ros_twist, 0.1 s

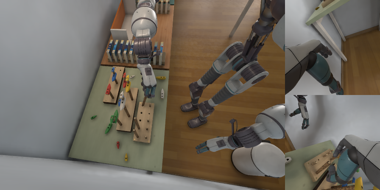R 547 31 920, 31 18 -94, -6 98 17, 19, tips 24 31 134, 25 85 135, 8 54 93. L 249 382 653, 0 0 -100, -100 0 0, 119, tips 21 14 152, 30 -130 154, 6 -130 154. Base. Camera 618 406 1627, -6 -46 -89, -96 27 -8

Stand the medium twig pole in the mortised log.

right_twist: {linear: {x: 0.001, y: 0.000, z: -0.065}, angular: {x: 0.00, y: 0.00, z: 0.00}}
right_gripper: {position: 0.012}
right_thumb: {thumb_x: 0.000, thumb_y: 0.000, thumb_z: 0.000}
right_index: {index_x: 0.002, index_y: -0.010, index_z: 0.000}
right_middle: {middle_x: 0.000, middle_y: 0.000, middle_z: 0.000}
left_twist: {linear: {x: 0.000, y: 0.000, z: 0.000}, angular: {x: 0.00, y: 0.00, z: 0.00}}
left_gripper: {position: 0.119}
left_thumb: {thumb_x: 0.000, thumb_y: 0.000, thumb_z: 0.000}
left_index: {index_x: 0.000, index_y: 0.000, index_z: 0.000}
left_middle: {middle_x: 0.000, middle_y: 0.000, middle_z: 0.000}
cmd_vel: {linear: {x: 0.000, y: 0.000}, angular: {z: 0.00}}
